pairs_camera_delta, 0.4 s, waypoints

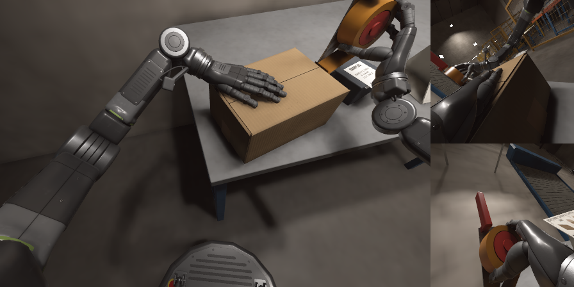R 348 -273 451, -45 -76 47, 64 -64 -43, 96, tips 11 -9 123, 22 112 120, 4 110 125, -14 106 121, -36 91 109. L 75 -95 520, 45 59 67, -83 0 55, 30, tips 56 -104 75, 27 -144 97, 4 -154 102, -18 -145 98, -40 -123 86. Base. Head 5 47. Camera 468, -2 -53 -85

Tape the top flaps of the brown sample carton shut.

R: position x=-14 y=-6 z=-20 rotation rx=+2.3 ry=+3.5 rz=-2.4 grip=-6 thumb thumb_x=+7 thumb_y=+22 thumb_z=+3 index index_x=-1 index_y=-16 index_z=+5 middle middle_x=+0 middle_y=-18 middle_z=+2 ring ring_x=+1 ring_y=-12 ring_z=+2 little little_x=+3 little_y=-5 little_z=+2 | L: position x=-2 y=+5 z=+9 rotation rx=+0.5 ry=-1.5 rz=+1.1 grip=-15 thumb thumb_x=+1 thumb_y=+1 thumb_z=+2 index index_x=+0 index_y=+5 index_z=+6 middle middle_x=+1 middle_y=+5 middle_z=+5 ring ring_x=+1 ring_y=+3 ring_z=+3 little little_x=+0 little_y=+0 little_z=+0 | base forward=+0 left=+0 turn_left=+0.0
